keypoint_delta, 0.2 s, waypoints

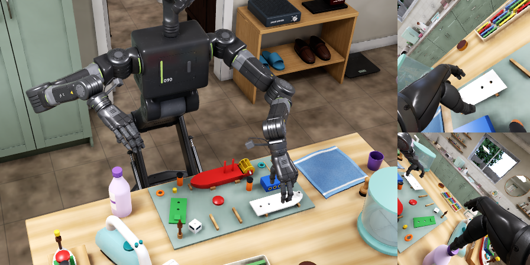R -210 1127 1309, 25 94 -23, 69 -34 -64, 96, tips 15 -12 123, 21 106 124, 4 106 125, -13 107 122, -28 104 102. L 298 1344 1314, 0 100 0, -37 0 93, 81, tips 15 1 124, 24 -95 125, 6 -94 126, -10 -40 66, -21 -39 59. Base. Camera 1429, 1 64 77, 100 -1 0

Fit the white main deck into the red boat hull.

R500500500t500500500i500500500r500500500l500500500 L501525501498499504501499495t500500500i500500500m500500500r500501500l501500499 B500500500
